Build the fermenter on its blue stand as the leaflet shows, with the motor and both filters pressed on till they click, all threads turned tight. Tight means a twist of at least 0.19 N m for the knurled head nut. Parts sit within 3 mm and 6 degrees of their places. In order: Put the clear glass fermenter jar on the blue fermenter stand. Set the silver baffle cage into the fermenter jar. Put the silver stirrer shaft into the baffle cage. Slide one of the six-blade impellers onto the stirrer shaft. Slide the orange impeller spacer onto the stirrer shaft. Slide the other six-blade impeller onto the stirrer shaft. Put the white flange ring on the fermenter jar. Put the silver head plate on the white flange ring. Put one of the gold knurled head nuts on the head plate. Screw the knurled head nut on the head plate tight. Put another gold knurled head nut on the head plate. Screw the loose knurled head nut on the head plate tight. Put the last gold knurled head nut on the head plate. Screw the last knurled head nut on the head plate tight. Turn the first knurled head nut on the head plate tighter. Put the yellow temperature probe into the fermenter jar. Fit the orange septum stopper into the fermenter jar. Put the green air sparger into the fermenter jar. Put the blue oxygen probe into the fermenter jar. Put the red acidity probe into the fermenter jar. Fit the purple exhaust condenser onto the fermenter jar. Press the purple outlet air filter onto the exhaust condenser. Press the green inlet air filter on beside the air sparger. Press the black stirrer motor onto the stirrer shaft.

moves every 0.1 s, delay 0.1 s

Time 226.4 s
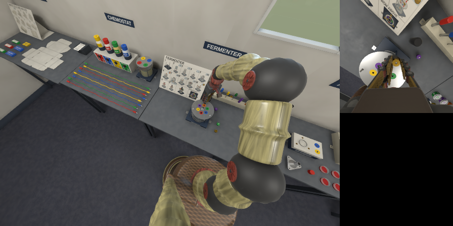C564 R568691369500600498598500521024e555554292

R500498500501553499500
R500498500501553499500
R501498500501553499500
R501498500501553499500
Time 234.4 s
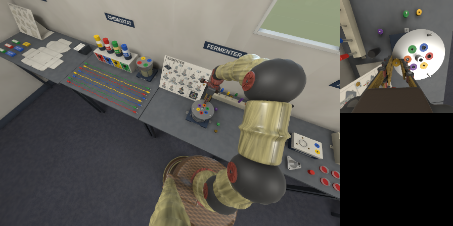C564 R568692369500600498439498421024e555554291

R501498499501553499510
R501498499501553498508
R501498499500529498500
R501498499500486499500
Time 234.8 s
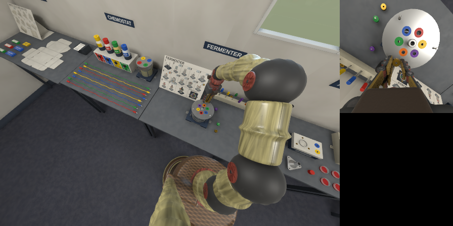C564 R568692369500600498401500484024e555554291

R501498499500454500500
R501498499501444501500
R500498498500443501500
R500498498500443501500
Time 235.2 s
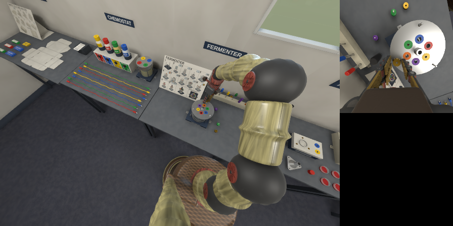C564 R568692369500600499430499429032e555554291

R500498499500443501500
R501499499500443501500
R501498499500443501500
R501498498500444501500
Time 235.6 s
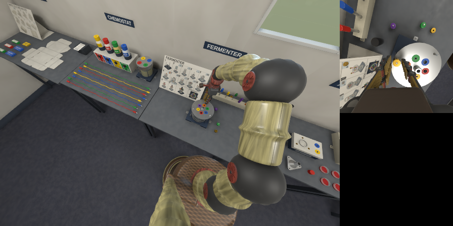C564 R568692369500600499517499401032e555554291

R501498498500444501500
R500499498500443501500
R500498499500443501500
R500498499500443501500
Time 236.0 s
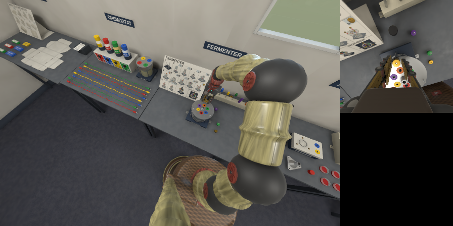C564 R568692369500600499578499438032e555554291

R501498499500444501500
R501499499500444501500
R501498499500443501500
R500498498500443501500
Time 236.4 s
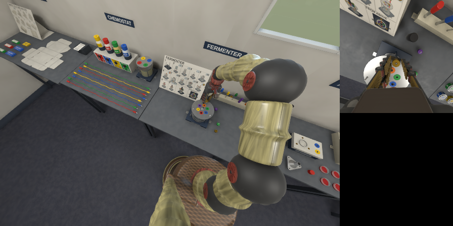C564 R568692369500600499597500526032e555554291

R500498498500443501500
R500499498500443501500
R501498499500444501500
R501498499500444501500
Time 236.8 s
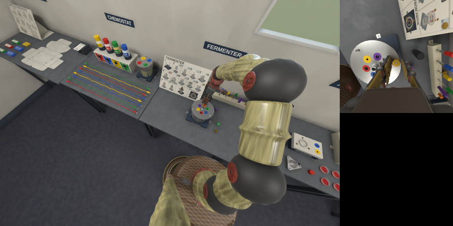C564 R568692369500600498545502589032e555554291

R500498499500443501500
R500499498500443501500
R500498498500443501500
R501498498500444501500
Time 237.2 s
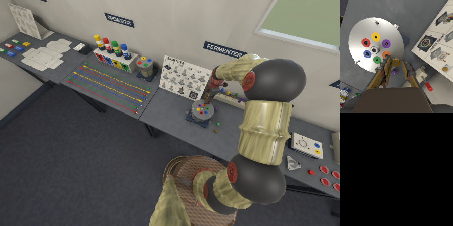C564 R568692369500600498474502597032e555554291

R501498499500444501488
R501499499500443501500
R500499499500455501500
R500498498500478501500
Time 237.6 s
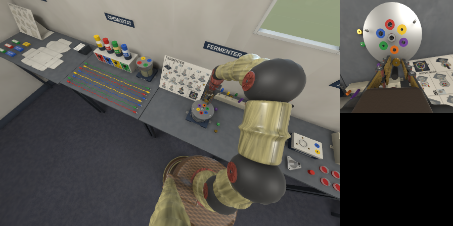C564 R568692369500600498412501547031e555554291

hold
hold
hold
R501498498501500500495
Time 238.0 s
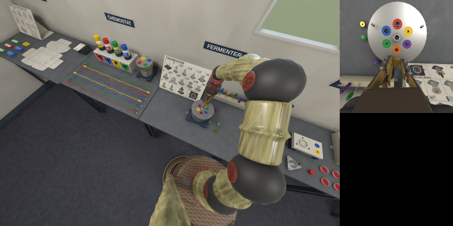C564 R568692369500600498407501537024e555554291

hold
R501498498500500500500
hold
hold
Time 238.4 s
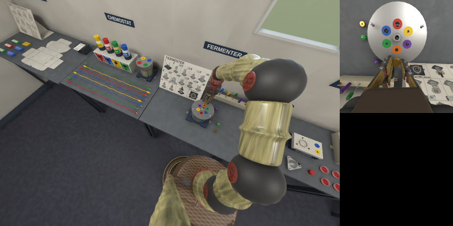C564 R568692369500600499407501537024e555554291

R501498498500523499500
R501498498500547499500
R500498498500557499500
R500498499500557499500
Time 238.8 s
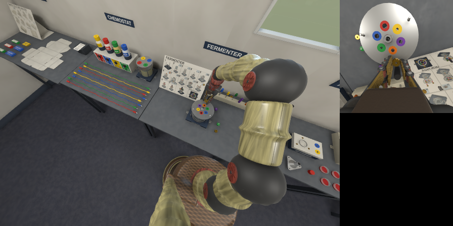C564 R568692369500600499440501580024e555554291

R500498499500557499500
R500498499500556499500
R500498499499556499500
R500498499499557499500
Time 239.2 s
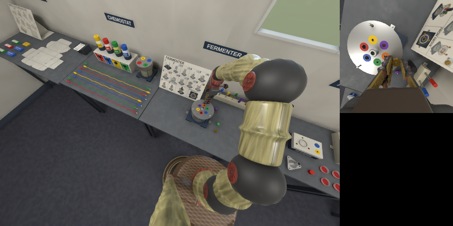C564 R568692369500600499508501600024e555554291

R500498499500557499500
R500498499500557499500
R500498499501557499500
R500498500501557499500
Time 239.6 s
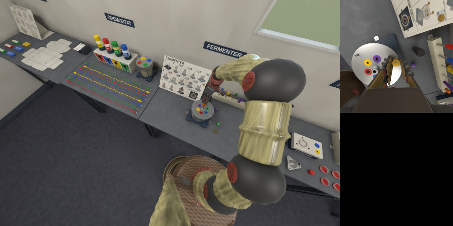C564 R568692369500600498579501561024e555554291

R500498500501557499500
R500497500501557499500
R500497500501557499500
R500497500501556499500
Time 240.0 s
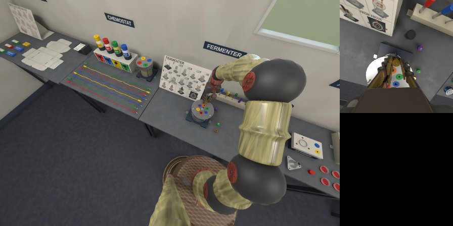C564 R568692369500600498598500482024e555554291

R500497500501556499500
R501497500500557499500
R501497500500557499500
R501497500500557498500
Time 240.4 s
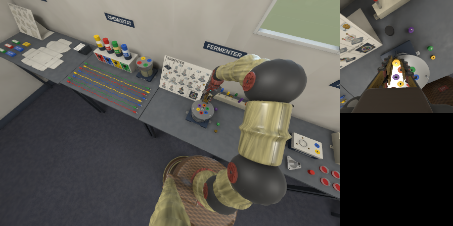C564 R568692369499600499553499415024e555554291

R501497500500557498500
R501497500500557498500
R501497500500557499500
R501497500500557499500
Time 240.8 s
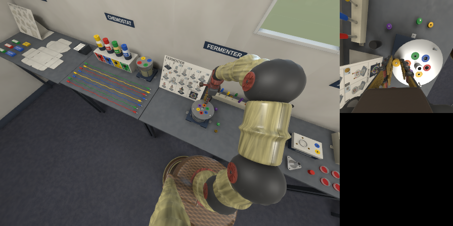C564 R568692369500600498462499407024e555554291

R501497500501557499500
R501497499500556498510
R501497499500556498508
R501497499501550499500
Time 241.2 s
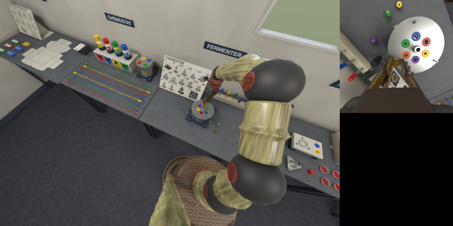C564 R568692369500600498410499456024e555555291

R501497499501514499500
R501497499500475500500
R500499498500455501500
R501499499500451501500
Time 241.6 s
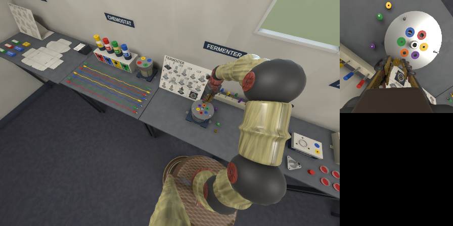C564 R568692369500600499409500460032e555554291

R501499498500451501500
R500498498500451501500
R500498498500451501500
R500498499500451501500
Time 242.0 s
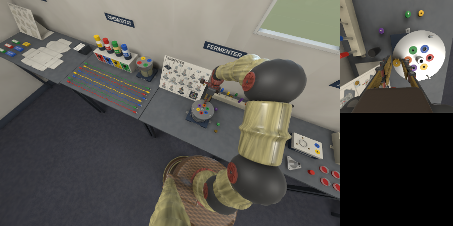C564 R568692369500600499458499409032e555554291

R501499499500451501500
R501499499500451501488
R501498498500451501500
R500498498500454501500
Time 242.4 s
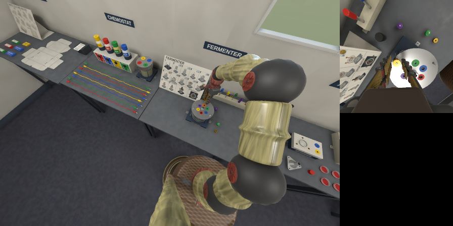C564 R568692369500600499529499404032e555555291

R500498499500471500500
R500498499500489500500
hold
hold
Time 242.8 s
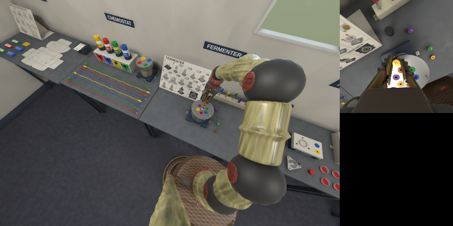C564 R568692369500600498561499421024e555554291

R500498500501501500495
hold
hold
R500498500500523500500
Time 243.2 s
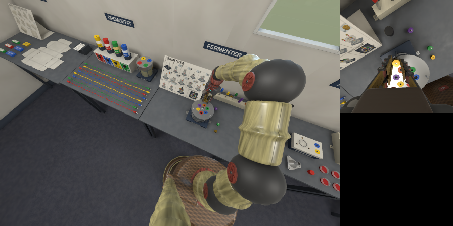C564 R568692369500600499560499420024e555554291

R500498500500547499500
R500498500501557499500
R500498500501557499500
R501498500501557499500
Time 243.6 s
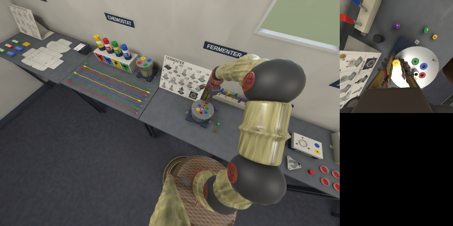C564 R568692369500600499502499400024e555555292

R501498500501558499500
R501498500501558499500
R501498500500558499500
R501498500500558499500
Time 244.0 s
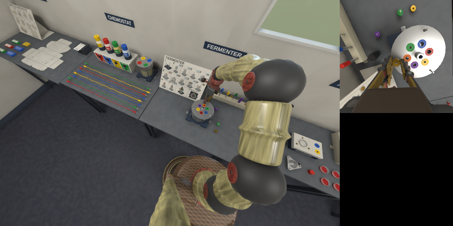C564 R568692369500600499427499431024e555555291

R501498500501554498500
R501498500501534499500
R501498500501513499500
hold
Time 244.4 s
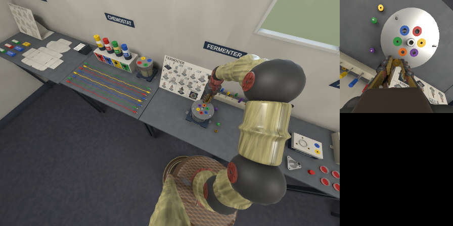C564 R568692369500600498401500485024e555555292

R501498499500501500500
hold
Re500498506
hold
hold
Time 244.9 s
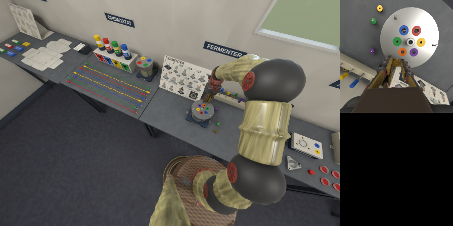C564 R568692369500600498401500486024e555554292

R501498499501501500510
R501498499501501500509
R501498499500500500500
hold
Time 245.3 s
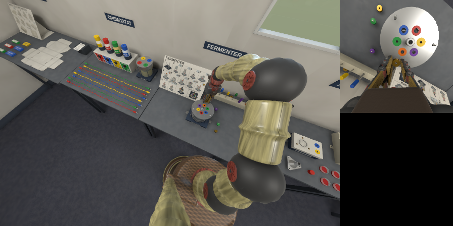C564 R568692369500600499401500487024e555554292

hold
R500498499
R500496498
R501486497501500500500
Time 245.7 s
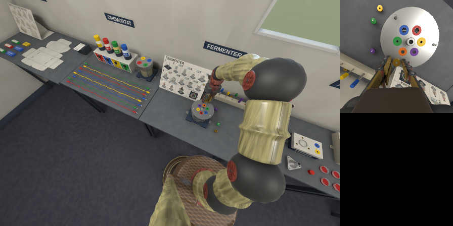C564 R568692369500600498401500486033e555554292

R502477495501498500509
R505476491501489500500
R507483486501478500500
R509490482500469501500
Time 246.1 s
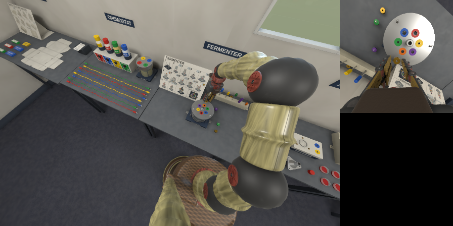C564 R569685367500600500402500480033e555550287

R510495478499464500500
R511497477500462500500
R511497476500462500500
R511497476500462500500
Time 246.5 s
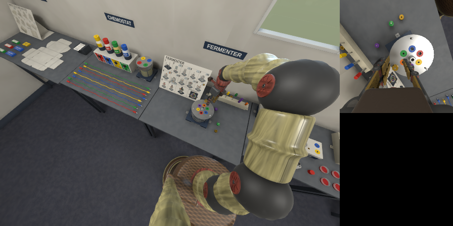C564 R573683359500600500424500435042e556546280

R511499476499462500500
R511500477499463500500
R511499477500463500500
R512498477500462500500
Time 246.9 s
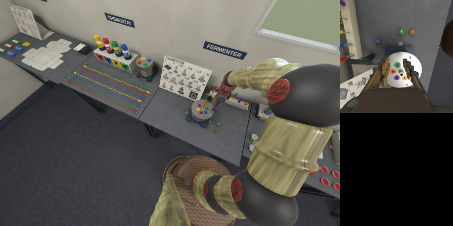C564 R578683349500600500476500403042e558543273

R511499476499462500500
R511500476499462500500
R511500477500462500500
R511503478500464500500
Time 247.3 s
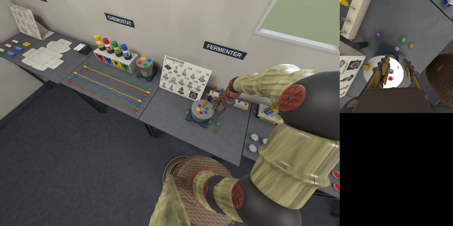C564 R582683341500600500525500403042e558541269

R510508479500466500500
R510521480499468500500
R509534480499469500500
R509545479500469500500
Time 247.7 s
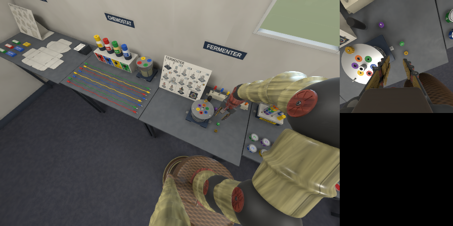C564 R586688332500600500569500428042e560541267

R510547479501468500500e518520524
R510547479500468500500e519522525
R509543481500470500500e518523524
R506533485500478499500e514519518
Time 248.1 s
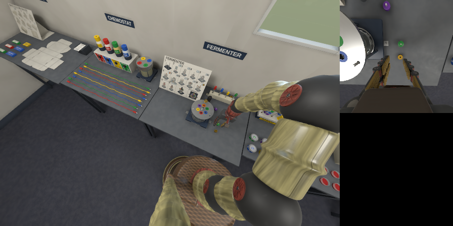C564 R590711323499600499596501472042e569552278

R504519490501486499500
R501508495501493500500
R500502497
hold
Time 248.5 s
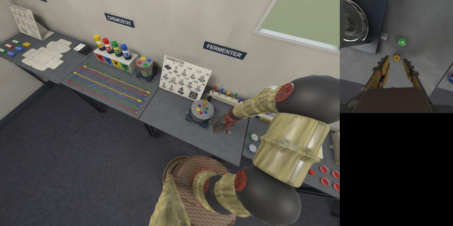C564 R591719319499600500599501490042e572555280

hold
hold
R501507498
R502515498500500499500
R502518498
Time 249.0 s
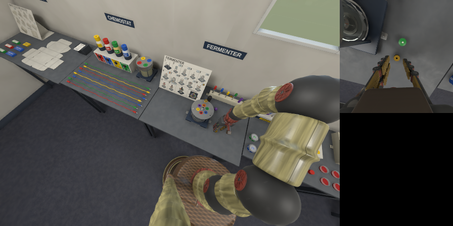C564 R592720320500600500599500490042e572556281

R501514499
R500512499
R500511498
R500507498
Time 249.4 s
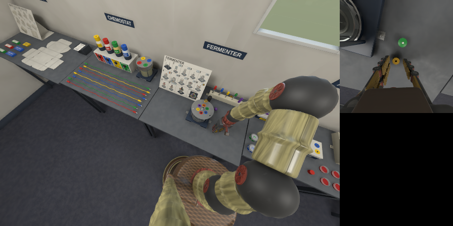C564 R592727319500600500599500490042e574561285

hold
hold
R500498499500500500475
hold
hold
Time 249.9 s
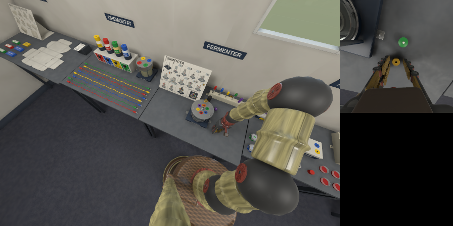C564 R592729319500600500599500490042e575562287

hold
hold
hold
hold
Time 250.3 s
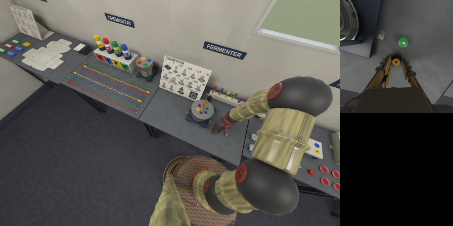C564 R592729319500600500599500490028e575562287

hold
hold
hold
R500499499500500500490
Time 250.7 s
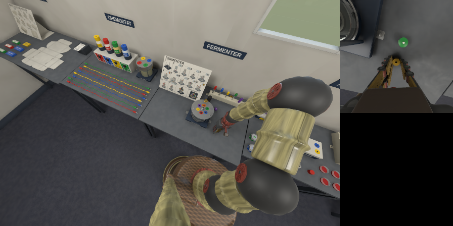C564 R592729319500600500599500490024e575562287

hold
hold
hold
hold
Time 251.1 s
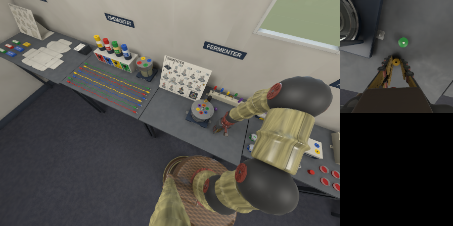C564 R592729319500600500599500490024e575563287

hold
hold
R499487500500498500500
R497473502500495500500
R490459506501484500500
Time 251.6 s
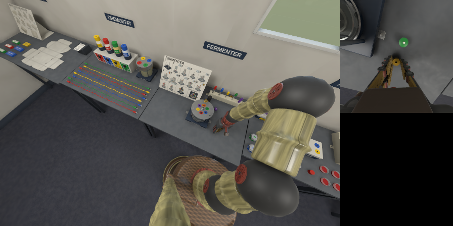C564 R591726319501600500600499492024e574561285

R484453508500473501500
R481450511500467501500
R480450512499466501500
R480450512500466500500
